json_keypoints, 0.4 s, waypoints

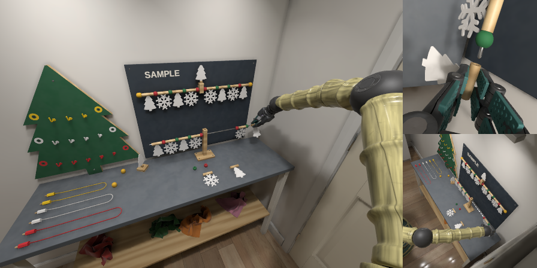R 1046 -479 182, 58 15 -80, 78 19 60, 15. Base. Head -6 30. Camera 140 -10 654, 86 -9 -50, -10 -99 0
{"arm": {"points": [976.3, -496.4, 278.3, 1032.6, -481.8, 171.9, 1059.7, -475.3, 192.9]}, "base": [0.0, 0.0, 0.000], "head": [-0.104, 0.526]}

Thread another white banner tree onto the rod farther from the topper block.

{"arm": {"points": [975.8, -489.8, 278.8, 1034.2, -474.1, 174.1, 1056.9, -468.4, 191.7]}, "head": [-0.106, 0.526]}
